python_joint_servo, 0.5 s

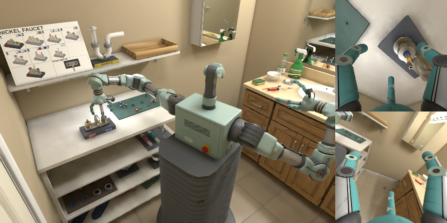R joints 41 46 19 116 -90 100 -134, 397 -249 294, 29 95 -9, 95 -30 -4, 142, tips 0 -82 147, 71 41 147, -71 41 147. L joints 96 79 67 91 -41 -136 -58, -173 655 81, 1 0 -100, -49 -87 0, 118, tips 0 70 146, 56 -33 147, -56 -33 146. Torso joints 248. Base. Camera -793 -466 861, 63 56 -54, 66 -75 -1
right.servo_j([0.718, 0.800, 0.328, 2.031, -1.578, 1.752, -2.331])
right.gripper.move(0.142)
right.move_thumb(0.000, -0.082, 0.147)
right.move_index(0.071, 0.041, 0.147)
right.move_middle(-0.071, 0.041, 0.147)
left.servo_j([1.681, 1.376, 1.176, 1.591, -0.708, -2.375, -1.019])
left.gripper.move(0.118)
left.move_thumb(0.000, 0.070, 0.146)
left.move_index(0.056, -0.033, 0.147)
left.move_middle(-0.056, -0.033, 0.146)
torso.move(0.248)
base.move(0.000, 0.000, 0.000)

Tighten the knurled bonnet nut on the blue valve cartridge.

left.servo_j([1.679, 1.377, 1.176, 1.596, -0.709, -2.376, -1.026])
left.gripper.move(0.114)
left.move_thumb(0.000, 0.065, 0.146)
